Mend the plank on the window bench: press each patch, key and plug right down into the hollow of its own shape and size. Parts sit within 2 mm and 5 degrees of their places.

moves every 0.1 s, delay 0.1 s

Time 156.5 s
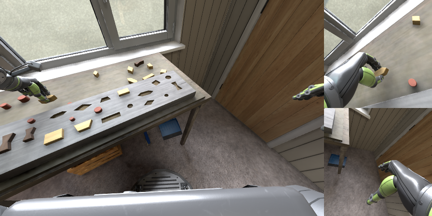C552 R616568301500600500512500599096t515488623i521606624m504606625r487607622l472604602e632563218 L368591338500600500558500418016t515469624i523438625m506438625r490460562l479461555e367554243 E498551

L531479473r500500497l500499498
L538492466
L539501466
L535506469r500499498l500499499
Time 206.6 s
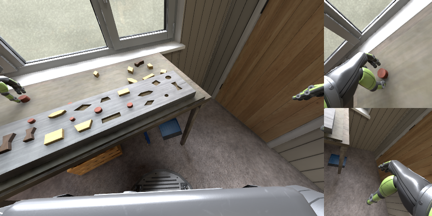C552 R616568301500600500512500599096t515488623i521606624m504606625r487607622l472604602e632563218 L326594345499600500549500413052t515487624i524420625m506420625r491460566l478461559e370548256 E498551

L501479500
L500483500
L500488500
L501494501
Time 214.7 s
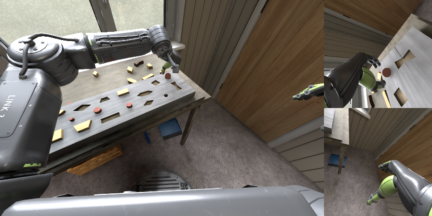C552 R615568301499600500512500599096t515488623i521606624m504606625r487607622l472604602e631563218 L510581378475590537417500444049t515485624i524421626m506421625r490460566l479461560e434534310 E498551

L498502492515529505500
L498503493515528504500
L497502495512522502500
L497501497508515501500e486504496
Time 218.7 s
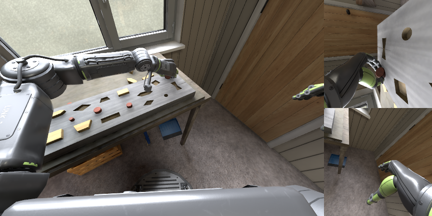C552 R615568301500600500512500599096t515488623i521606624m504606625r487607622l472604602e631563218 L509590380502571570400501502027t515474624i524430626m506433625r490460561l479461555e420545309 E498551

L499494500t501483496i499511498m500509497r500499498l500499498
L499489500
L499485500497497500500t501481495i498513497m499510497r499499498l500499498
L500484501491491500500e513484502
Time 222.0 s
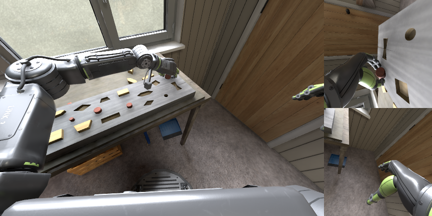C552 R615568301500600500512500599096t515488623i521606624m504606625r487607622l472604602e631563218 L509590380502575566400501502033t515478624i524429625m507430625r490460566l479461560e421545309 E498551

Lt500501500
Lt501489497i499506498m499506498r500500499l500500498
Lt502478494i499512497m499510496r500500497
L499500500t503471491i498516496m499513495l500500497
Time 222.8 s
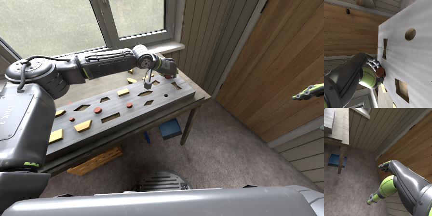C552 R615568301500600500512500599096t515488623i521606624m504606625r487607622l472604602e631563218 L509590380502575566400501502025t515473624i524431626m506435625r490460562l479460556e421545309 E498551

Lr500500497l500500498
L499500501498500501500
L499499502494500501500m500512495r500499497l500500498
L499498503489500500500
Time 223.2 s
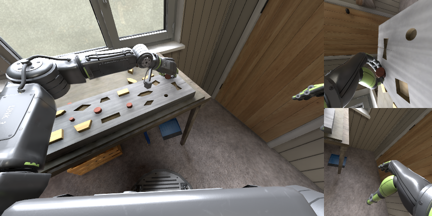C552 R615568301500600500512500599096t515488623i521606624m504606625r487607622l472604602e631563218 L509590380501577564400500502025t515474624i524432625m506435625r490460559l479460553e422545310 E498551

L499496504486500500500
L499496505485500501500t502474491r500499499l500499499
L499495505484500501500
L499496504486500500500
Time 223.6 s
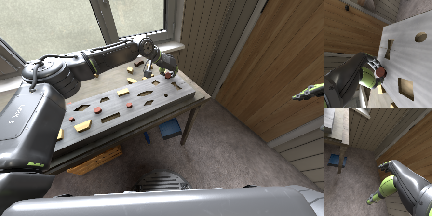C552 R615568301500600500512500599096t515488623i521606624m504606625r487607622l472604602e631563218 L509589381500589546400499502025t515474624i524432625m506435625r490458557l478459552e428547311 E498551

L499496503489500500500t502475491r499499499
L499496501493500500500
L499497500
hold
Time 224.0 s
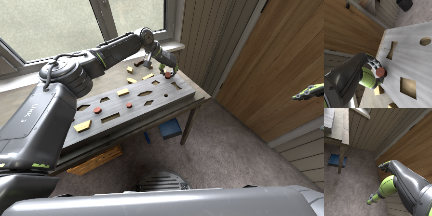C552 R615568301500600500512500599096t515488623i521606624m504606625r487607622l472604602e631563217 L509589382500595533400500502025t515474624i524432625m506435625r490458556l478458551e436547313 E498551

hold
L499497501497499500500
L499496502492498500500
L499496503488496499500
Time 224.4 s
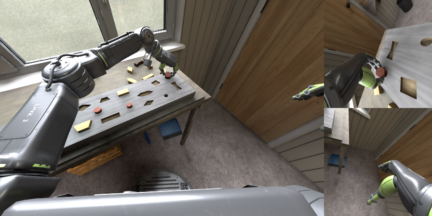C552 R615568301500600500512500599096t515488623i521606624m504606625r487607622l472604602e631563218 L509589382500596529400500501025t515474624i524432625m507435625r490458556l478458551e437547313 E498551

L499496504486493499500
L499496504486489498500
L499497504486485498500
L498498505487480497500
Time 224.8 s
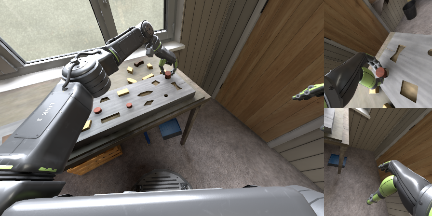C552 R615568301500600500512500599096t515488623i521606624m504606625r487607622l472604602e631563218 L509588383500599511400501491025t515474624i524432625m507435625r490458556l478458551e450547313 E498551

L498499504489475496500
L496499504491471496500e472496501
L496499503494469496500
L497499502497469498500
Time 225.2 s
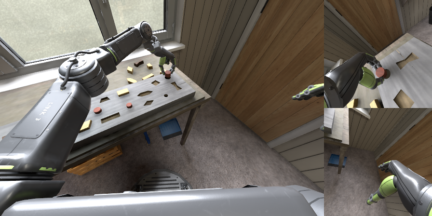C552 R615568301500600500512500599096t515488623i521606624m504606625r487607622l472604602e631563218 L508588385506600494413502450025t515474624i524432625m507435625r490458556l478458551e448546313 E498551

L499499500499472499500
L500499500500479499500
L499499500500486499500
hold
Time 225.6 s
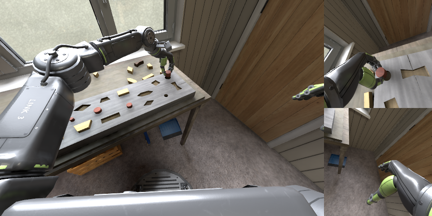C552 R615568301499600500512500599096t515488623i521606624m504606625r487607622l472604602e631563218 L508588386510599495437502422025t515474624i524432625m507435625r490458556l478458551e438541312 E498551

L498499500500498500500
hold
L500499499
hold
L500498496
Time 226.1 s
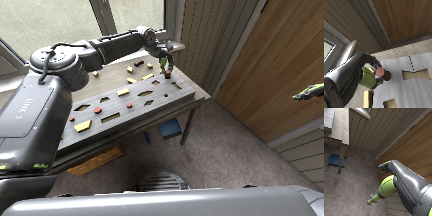C552 R615568301500600500512500599096t515488623i521606624m504606625r487607622l472604602e631563218 L508588386510599495440502420025t515474624i524432625m507435625r490458556l478458551e438540312 E498551

L499497494500501500500
L498497494500501501500
L499497494500501501500t503474491m499512496r500499500
L500498494500501500500
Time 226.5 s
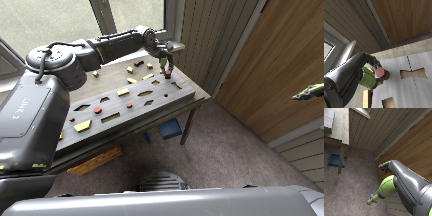C552 R615568301500600500512500599096t515488623i521606624m504606625r487607622l472604602e631563218 L508587384509599495439502421025t515474624i524432625m507435625r490458556l478458551e436539312 E498551

L499500494500502500500
L499502496
L499504498500499500500t503475492m500511495
L499504499500492500500e501490498
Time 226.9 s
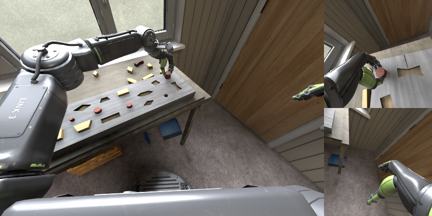C552 R615568301500600500512500599096t515488623i521606624m504606625r487607622l472604602e631563218 L508588382509599495438502422025t515474624i524432625m506435625r490457556l478458551e435539312 E498551

L499502499500485500500t503476492i498516495e502484497
L500500498500482500500m500510496
L499501497500481500500t503477493i497515496
L499501497500481500500
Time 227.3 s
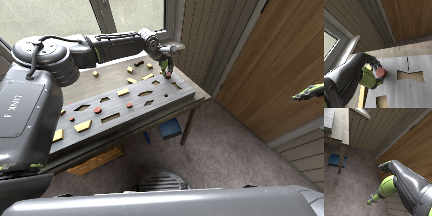C552 R615568301500600500512500599096t515488623i521606624m504606625r487607622l472604602e631563218 L508589382510599497453501412025t515474624i524432625m506435625r490457556l478458551e435534311 E498551

L499502497500482500500
L499503498500486500500
L500503498500490500500
hold
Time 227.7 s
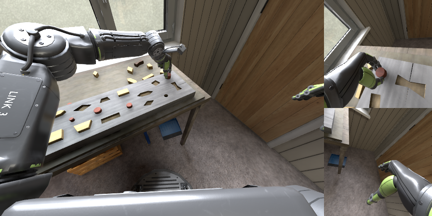C552 R615568301500600500512500599096t515488623i521606624m504606625r487607622l472604602e631563218 L508590381511599500477502403026t515474624i523431626m506434625r490457556l478458551e438529309 E498551

Lt503476492i498517495m499511496
hold
hold
L499503498499502501500t505471490i498519494m500514495
L499504498499505501500t505470489m500514494
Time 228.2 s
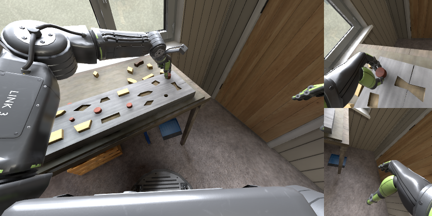C552 R615568301500600500512500599096t515488623i521606624m504606625r487607622l472604602e631563218 L508590381511599501481503402025t514473624i523432626m506435625r490457556l478458551e439528309 E498551

L499506497499510500500i497520493e495506501
L499508497499516500500e492510502
L499509497499519500500
L499510497499519500500
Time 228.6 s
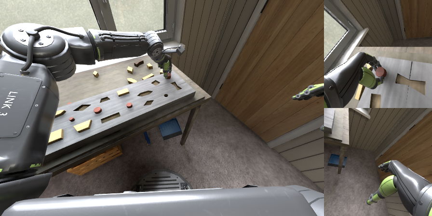C552 R615568301500600500512500599096t515488623i521606624m504606625r487607622l472604602e631563218 L508590381510599499468502405025t517473624i523431626m506435625r490457556l478458551e437530310 E498551

L499510497499517500500t501471489
L500510497499514501500
L500510496499509501500t499471489
hold
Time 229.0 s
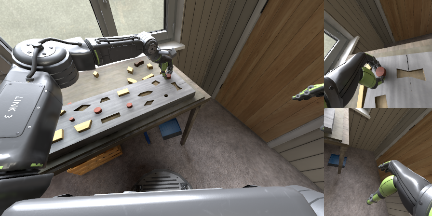C552 R615568301500600500512500599096t515488623i521606624m504606625r487607622l472604602e631563218 L508591382510599498448503414025t519472624i522430625m505435625r490457556l478458551e434537311 E498551

Lt497472490i499522493
hold
Lt496472490
L500509496t496478493i499517495m500510496
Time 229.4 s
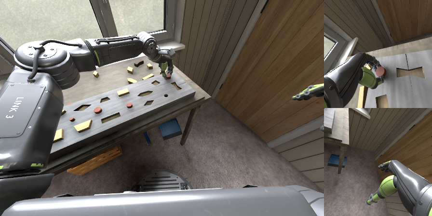C552 R615568301500600500512500599096t515488623i521606624m504606625r487607622l472604602e631563218 L508591382510599498445503417024t519472623i523430626m505435625r490457556l478458551e434537311 E498551

L500507496t498493498i499506499m500504499
L500504496t500501500i499499500m500499500
L500502496t501503500i499497500m500497500
L500498496t501505500i500496500m500495500
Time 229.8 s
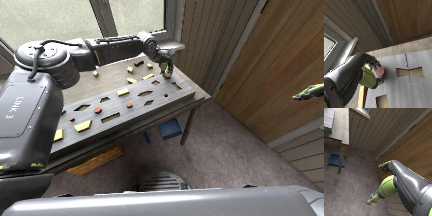C552 R615568301500600500512500599096t515488623i521606624m504606625r487607622l472604602e631563218 L508591382509600497445503417026t519473623i523429626m505434624r490457556l478458551e434537311 E498551

L500492497t498507501i501496500m501493501r500502503l500501502
L501485499t497505501m501493501r500501503l501502506
L503485503502501501500t497502501i501500500m502495501r500502507
L505489507504501502500t498500500i500503500m501499500r500500504l500501502
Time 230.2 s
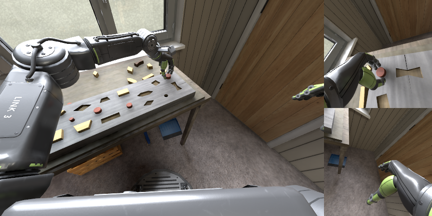C552 R615568301500600500512500599096t515488623i521606624m504606625r487607622l472604602e631563218 L508588381509600496444502417039t518479624i523424626m506427625r490458558l478460554e434536311 E498551

L509494512506500503500m500501500r500500504l500500502
L511498515507500503500t499500500r500500502l500500502
L507504509505500502500r500500502
L501508502r500500502e504500500
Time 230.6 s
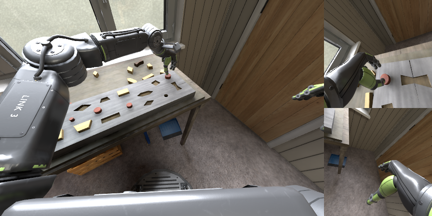C552 R615568301500600500512500599096t515488623i521606624m504606625r487607622l472604602e631563218 L512586386505600504443506418038t516479624i524427626m506426625r490459564l478461558e441535311 E498551

L498509498l501500501
L498510497r500501501
L498514497r500501501
L498516497t500503501
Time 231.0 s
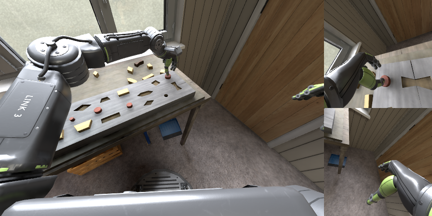C552 R615568301500600500512500599096t515488623i521606624m504606625r487607622l472604602e631563218 L513588387504600506443508418036t515478624i524427626m506426625r490459566l479461559e441535312 E498551

L498519497
L498522497t501506502
L498523498t502508502
Lt503511502
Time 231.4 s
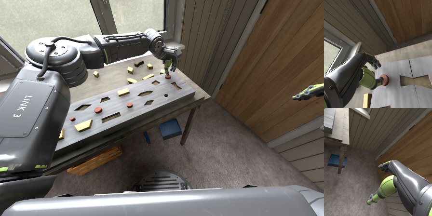C552 R615568301500600501512500599096t515488623i521606624m504606625r487607622l472604602e631563219 L512588386505600507443508418032t513473623i524427626m506426625r490460566l479461559e440536313 E498551

Lt504513502
Lt504514503
L498520499t504521503i500495500m500495500
L498506499t505536500i500483500m500483500
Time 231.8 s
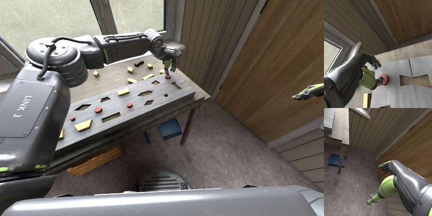C552 R616568301500600500512500599096t515488623i521606624m504606625r487607622l472604602e631563219 L512588386505600506443508418032t513473623i524427626m506426625r490460566l479461559e440536313 E498551

L496491500499501501500t506550496i500476500m500474500
L484480501497503502500t505549492
L469471504496506503500t499512497i500489499
L454481505497509502500t496491503e480498498
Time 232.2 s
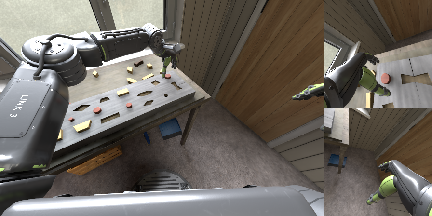C552 R615568301499600500512500599096t515488623i521606624m504606625r487607622l472604602e631563217 L509584385502600503442504419096t519518621i524404626m506402626r490460566l479461559e439534311 E498551

L444495506498512501500t496488504e469507496
L445507506499512500500t498491503i500499500e469514497
L454515506500509500500
L472519503501506500500
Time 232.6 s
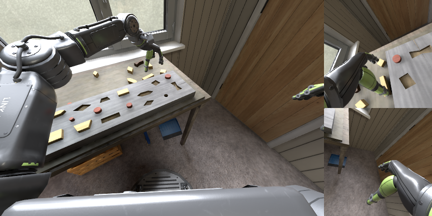C552 R615568301500600500512500599096t515488623i521606624m504606625r487607622l472604602e631563218 L488581388500600500429500429095t515509624i524400625m506399626r490460566l479461559e428537310 E498551

L488519500
L497514500
L499508500
hold
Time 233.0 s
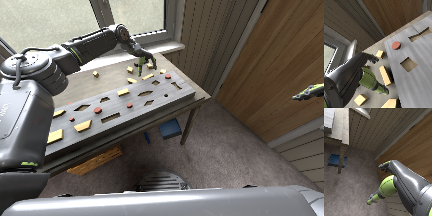C552 R616568301499600500512500599096t515488623i521606624m504606625r487607622l472604602e631563217 L480589389500600500426500433093t515507624i524399625m506399626r490460566l479461559e423542309 E498551

L499500499
hold
hold
L499506499t500495500i500505500m500504500
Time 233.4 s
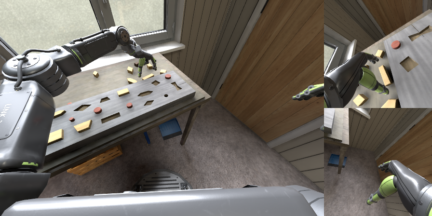C552 R616568301500600500512500599096t515488623i521606624m504606625r487607622l472604602e631563218 L480590389500600501426500433093t515507624i524399625m506399626r490460566l479461559e423543309 E498551

L499512500
L499515500t500496500i500504500m500504500
L499514500500501500500t500496500i500504500m500505500
L499512499t500496500i500504500
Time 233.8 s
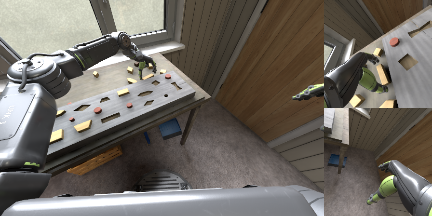C552 R616568301500600500512500599096t515488623i521606624m504606625r487607622l472604602e631563217 L480595389500600500426500433083t515502625i524405626m506403626r490460566l479461559e422545310 E498551

L499509499t500496500i500504500m500505500
L499504499t500496500i500504500m500505500
Lt500496500i500504500m500505500
Lt500496500i500504500m500505500
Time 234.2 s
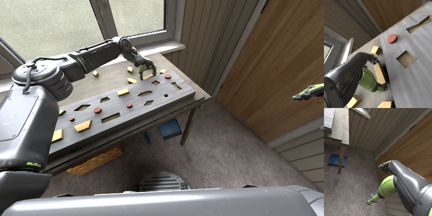C552 R616568301500600500512500599096t515488623i521606624m504606625r487607622l472604602e631563218 L480599389500600500425500434073t515498625i524410626m506410626r490460566l479461559e422548310 E498551

Lt500495500i500502500m500502499
Lt500480500i499508501m500508499r500500497l500500498
L499498500t501466497i499515500m500515498
L499494500t502463495i499518499m500518497r500500497l501500497
L500487499t502463494i499519499m500519497r500500497e501490499
